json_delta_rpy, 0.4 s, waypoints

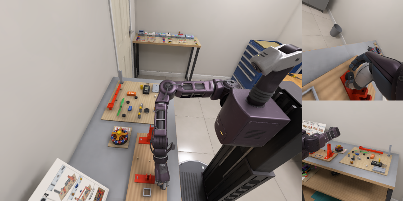R 383 186 892, 16 7 -98, -38 93 0, 33, tips 9 13 104, 19 59 105, 5 59 105, -8 33 55, -18 32 50. Base. Camera 441 433 1614, 3 -75 -66, -100 -7 4

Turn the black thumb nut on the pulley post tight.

{"arm": {"position": {"x": 5.7, "y": -20.7, "z": 0.9}, "rotation": {"roll": 0.1, "pitch": 0.1, "yaw": 0.0}, "grip": 0.33, "thumb": {"thumb_x": 4.4, "thumb_y": 6.0, "thumb_z": 0.1}, "index": {"index_x": -0.2, "index_y": -0.3, "index_z": -0.3}, "middle": {"middle_x": 0.0, "middle_y": 0.7, "middle_z": 0.4}, "ring": {"ring_x": 0.0, "ring_y": 0.0, "ring_z": 0.1}, "little": {"little_x": 0.2, "little_y": 0.0, "little_z": 0.0}}, "base": {"forward": -0.2, "left": 0.1, "turn_left": 0.0}}
